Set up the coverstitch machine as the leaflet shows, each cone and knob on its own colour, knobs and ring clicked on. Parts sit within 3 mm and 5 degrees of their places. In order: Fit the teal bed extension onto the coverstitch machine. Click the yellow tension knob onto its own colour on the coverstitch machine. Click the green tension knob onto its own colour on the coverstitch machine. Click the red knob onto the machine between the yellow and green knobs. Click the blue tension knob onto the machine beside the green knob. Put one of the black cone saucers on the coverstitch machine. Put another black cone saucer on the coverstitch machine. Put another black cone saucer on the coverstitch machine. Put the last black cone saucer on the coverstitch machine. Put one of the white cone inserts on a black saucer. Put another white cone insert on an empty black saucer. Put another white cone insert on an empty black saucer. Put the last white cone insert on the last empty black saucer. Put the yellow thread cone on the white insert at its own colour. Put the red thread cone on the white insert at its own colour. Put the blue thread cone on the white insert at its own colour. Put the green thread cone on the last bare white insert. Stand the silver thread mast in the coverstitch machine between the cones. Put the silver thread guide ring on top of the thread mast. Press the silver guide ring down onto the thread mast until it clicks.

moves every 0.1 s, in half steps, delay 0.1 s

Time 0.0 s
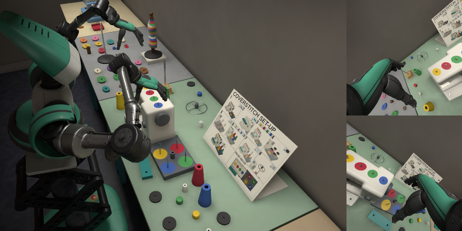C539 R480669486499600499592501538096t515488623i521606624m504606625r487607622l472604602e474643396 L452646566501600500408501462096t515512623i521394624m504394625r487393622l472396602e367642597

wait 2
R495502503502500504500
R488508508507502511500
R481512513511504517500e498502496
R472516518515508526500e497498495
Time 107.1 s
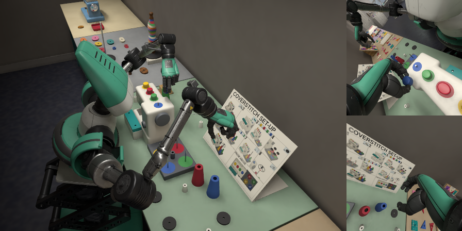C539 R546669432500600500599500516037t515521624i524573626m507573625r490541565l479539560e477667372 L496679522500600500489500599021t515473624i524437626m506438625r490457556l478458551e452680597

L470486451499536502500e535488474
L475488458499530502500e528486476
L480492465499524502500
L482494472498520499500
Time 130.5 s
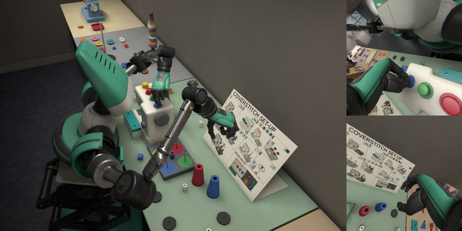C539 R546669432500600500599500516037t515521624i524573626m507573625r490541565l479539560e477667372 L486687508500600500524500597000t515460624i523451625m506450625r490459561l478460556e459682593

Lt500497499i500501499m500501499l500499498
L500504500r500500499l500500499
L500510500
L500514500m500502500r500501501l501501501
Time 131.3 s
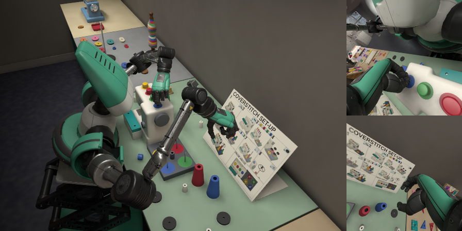C539 R546669432500600500599500516037t515521624i524573626m507573625r490541565l479539560e477667372 L486688508500600500524500597000t515459624i524451625m506450625r490459560l479460554e459683593

Ll500499499
hold
L500504500t500497499i499500500m500501499
Lt500506501i501491502m501491501r500500502l500500502
Lt500515501i502481502m501481501
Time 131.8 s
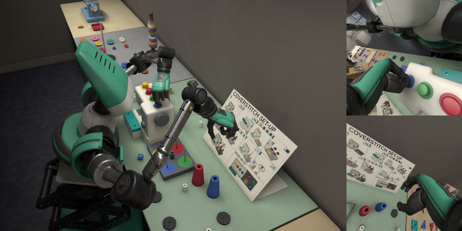C539 R546669432500600500599500516037t515521624i524573626m507573625r490541565l479539560e477667372 L486688508500600500524500597000t515459623i523453624m506452625r490458559l478459554e459683593

L500502500t500518501i501481501m500479501r500503504l501502504
L501488498t500514500i501478499m500485500r500502504l501502503
L498466499i499487498r500501504l501501503
L499462510i499494500r500500502l500500502
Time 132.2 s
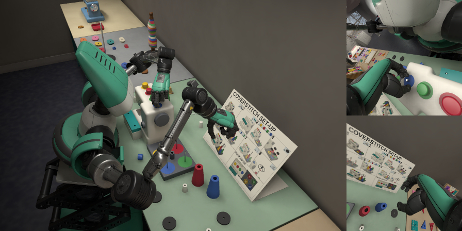C539 R546670432500600500599500516037t515521624i524573626m507573625r490541565l479539560e477667372 L486688508500600500524500597027t515475624i524434626m506431626r490460563l479461557e460683593

L506476534r500500502e485490508
L509496539i500501500r500500501l500500501e479502516
L505508525
L500518506
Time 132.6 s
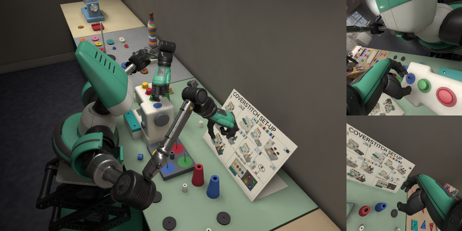C539 R546669432500600500599500516037t515521624i524573626m507573625r490541565l479539560e477667372 L487683512500600500524500597034t515478624i524428626m506429625r490460566l479461559e458681593

L500522500
L500526500
L500526500
L498520499
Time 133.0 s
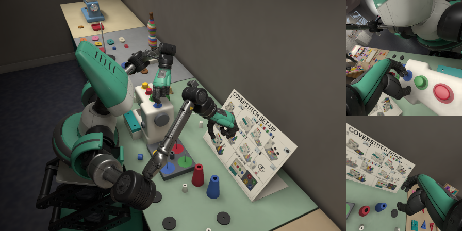C539 R546670432500600500599500516037t515521624i524573626m507573625r490541565l479539560e477667372 L488687514500600500524500597034t515478624i524429625m506429625r490460566l479461560e457683595

L498512499
L500500500i499499501
L502484501
L500470500m500499500
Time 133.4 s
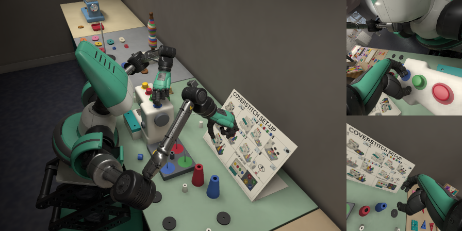C539 R546669432500600500599500516037t515521624i524573626m507573625r490541565l479539560e477667372 L487690514500600500524500597034t515478624i524429625m506429625r490460566l479461560e456685595

L500462497
L496472486
L491486467
L491502461e512488489
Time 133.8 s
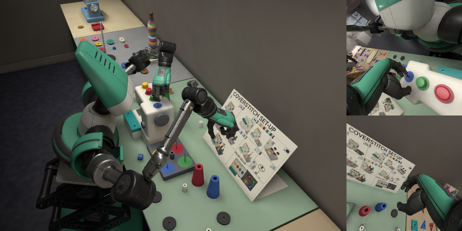C539 R546669432500600500599500516037t515521624i524573626m507573625r490541565l479539560e477667372 L487684513500600500524500597035t515478624i523428626m506428625r490460566l479461560e458682593

L494516476m500501500
L498524493
L499528502
L499520502
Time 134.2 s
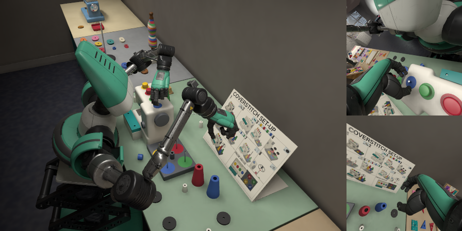C539 R546669432500600500599500516037t515521624i524573626m507573625r490541565l479539560e477667372 L486686508500600500524500597034t515478624i523428626m506429625r490460566l479461560e460681592

hold
hold
hold
L500500500t500496500i500506499m500505500
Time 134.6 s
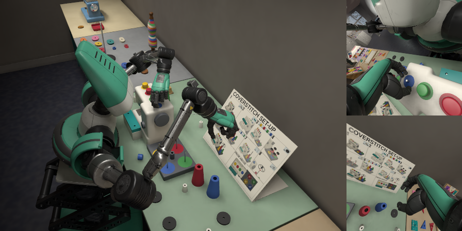C539 R546669432500600500599500516037t515521624i524573626m507573625r490541565l479539560e477667372 L486689508500600500524500597034t515478624i523428626m506429625r490460566l479461560e459683593

hold
Lt500496500i500506500m500505500
Lt500496500i500504500m500505500
Li500504500m500505500
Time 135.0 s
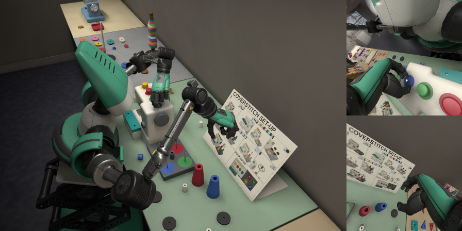C539 R546669432500600500599500516037t515521624i524573626m507573625r490541565l479539560e477667372 L486689508500600500524500597025t515474624i523434625m506434625r490460566l479461560e459683593

Lt500497500i500505500m500505500
Lt500496500i500504500m500505500
Li500504500m500505500
Lt500496500i500505500m500505500
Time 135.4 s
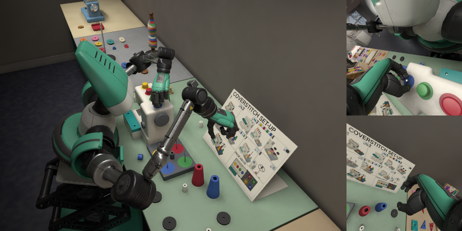C539 R546669432500600500599500516037t515521624i524573626m507573625r490541565l479539560e477667372 L486689508500600500524500597016t515471624i523439625m506440625r490460566l479461560e459683593

Lt500496500i500505500m500505500
Lt500496500i500505500m500505500
Lt500496500i500505500m500505500
Lt500496500i500505500m500504500
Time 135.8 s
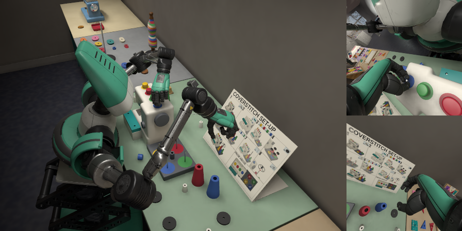C539 R546669432500600500599500516037t515521624i524573626m507573625r490541565l479539560e477667372 L486689508500600500524500597006t515466624i523445625m506446625r490460566l479461560e459683593

Lt499496500
Lt499496500i500500499
Lt500499499i500503499
Lt500497499i499504499m500502499r500500499l500500499
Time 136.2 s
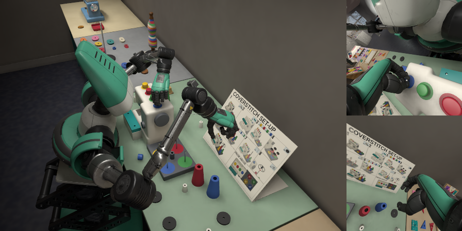C539 R546669432500600500599500516037t515521624i524573626m507573625r490541565l479539560e477667372 L486689508500600500524500597000t515462625i524447626m506450626r490460566l479461560e459683593

Lr500500498l500500498
Lr500500497l500500497
hold
L502498501t500497499m500501500r500499498l500499498
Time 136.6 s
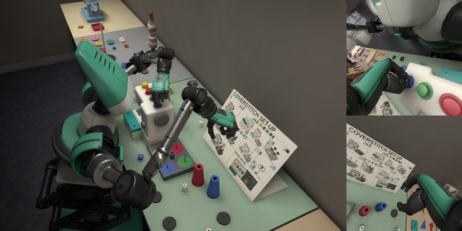C539 R546669432500600500599500516037t515521624i524573626m507573625r490541565l479539560e477667372 L486689508500600500524500597000t515462624i524449626m506451625r490460564l478461557e459683593

L502494501
L500492500r500499499
L500492500
Lm500500499l501500500
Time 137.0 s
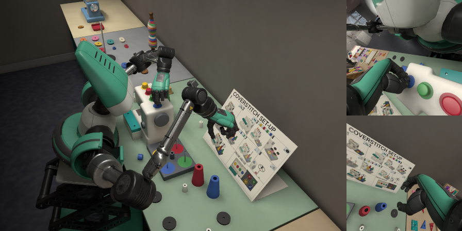C539 R546669432500600500599500516037t515521624i524573626m507573625r490541565l479539560e477667372 L486688508500600500524500597000t515461624i523450626m506451625r490459562l478460556e459682593

hold
hold
L498494499t501495499i500503499m500502499r500500499l500500499
L498488499t501494498i499503499m500503499r500499497l500500498
Lt501493498r500500497
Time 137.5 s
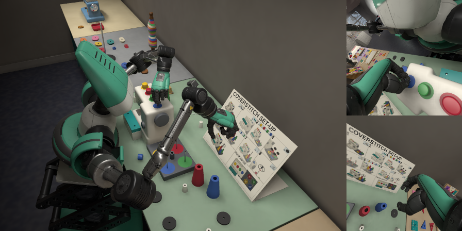C539 R546669432500600500599500516037t515521624i524573626m507573625r490541565l479539560e477667372 L486687508500600500524500597000t515460624i524451625m506451625r490459561l479460555e459682592

L500496500t500498500i500501500m500501500r500499497l500499498
L500504500i500501499r499500499
L500508500r499500501l501500500
L500512500t500497499l500501501
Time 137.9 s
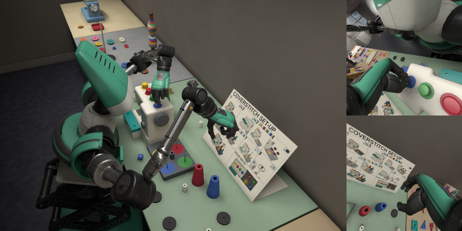C539 R546669432500600500599500516037t515521624i524573626m507573625r490541565l479539560e477667372 L486686508500600500524500597000t515460624i524450625m507451625r490458558l478459553e460682592

L500512500
L500508500r500500501l500500501
Lt500496499i499504500m499504499
L500502500t500495498m499504498r500499499l501500500
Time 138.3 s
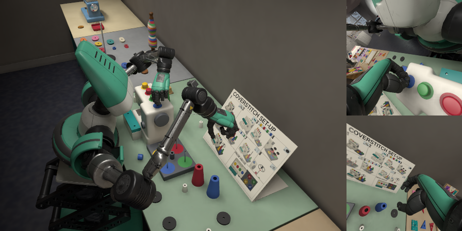C539 R546669432500600500599500516037t515521624i524573626m507573625r490541565l479539560e477667372 L486688508500600500524500597000t515460624i523451625m507451625r490459560l478460555e459683593

Ll501500499
hold
L500504500t501497499i500501500m500501499
Lt500505500i501492501m501491501r500500502l500500502
Lt500514501i501481501m501481501r500499504l500500503
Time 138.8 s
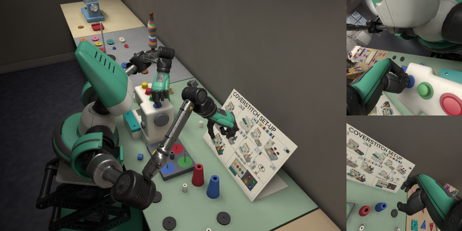C539 R546669432500600500599500516037t515521624i524573626m507573625r490541565l479539560e477667372 L486688508500600500524500597000t515460624i523452625m506452625r490458559l479460554e459683593

L502500501t500517501i502479501m500479501r500502506l500501503
L500488500t500514501i500481498m500485500r500502504l500500502
L497468500t500507500i499490499r500502503l500500502
L499464510
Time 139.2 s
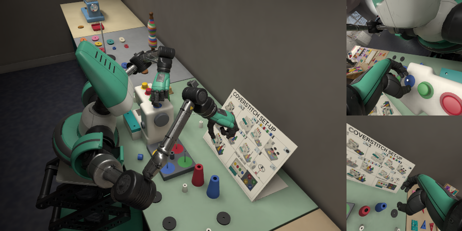C539 R547670432500600500599500516037t515521624i524573626m507573625r490541565l479539560e477667372 L486687508500600500524500597031t515476625i525430625m506430625r490460565l478460557e460683593

L505476531m500499500r500500501
L508496538i500501500e480500514
L505510525l501501501
L501516508
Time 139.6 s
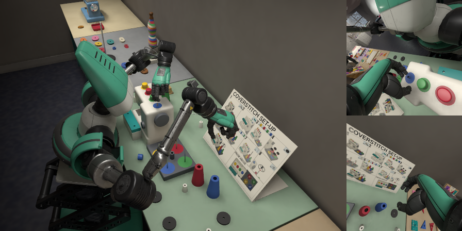C539 R546670432500600500599500516037t515521624i524573626m507573625r490541565l479539560e477667372 L487683513500600500524500597034t515478624i523428626m507429625r490460566l478460558e458681593

L500522500
L500526500
L500528500
L498520499
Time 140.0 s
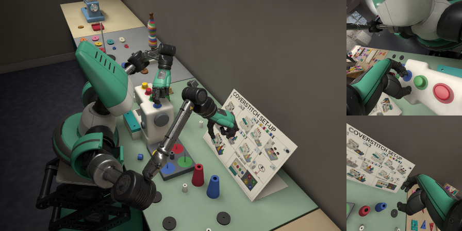C539 R546669432500600500599500516037t515521624i524573626m507573625r490541565l479539560e477667372 L487688513500600500524500597034t515478624i524429625m507429625r490460566l479461559e456683595

hold
L500500500i500499500
L502484501
L500470500
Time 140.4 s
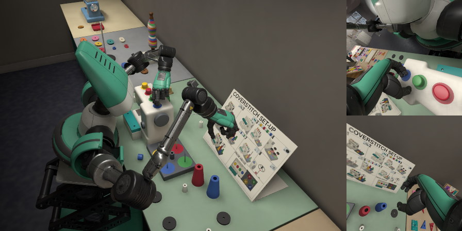C539 R546669432500600500599500516037t515521624i524573626m507573625r490541565l479539560e477667372 L487689513500600500524500597033t515478624i524430625m506429625r490460566l479461559e456684595

L500464500i499499500
L496472486i499500500
L491486467
L491502461
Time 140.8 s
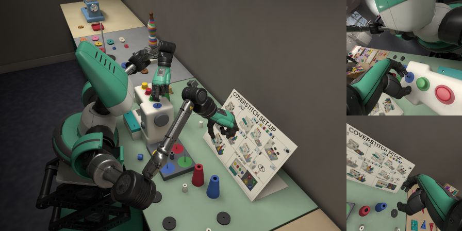C539 R546669432500600500599500516037t515521624i524573626m507573625r490541565l479539560e477667372 L487683512500600500524500597034t515478624i523428625m506429625r490460566l479461559e458682593

L494516476
L498524493e492502506
L499526502e489508509
L499520502e491506508
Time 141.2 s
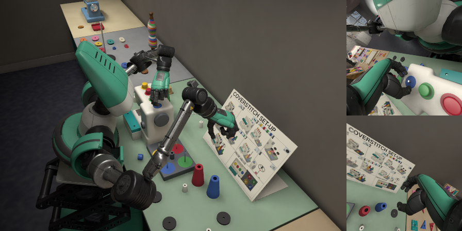C539 R546669432500600500599500516037t515521624i524573626m507573625r490541565l479539560e477667372 L486687508500600500524500597034t515478624i523429625m506429625r490460566l479461559e460682592

Le497506503
hold
hold
Lt500495500i500504500m500505500
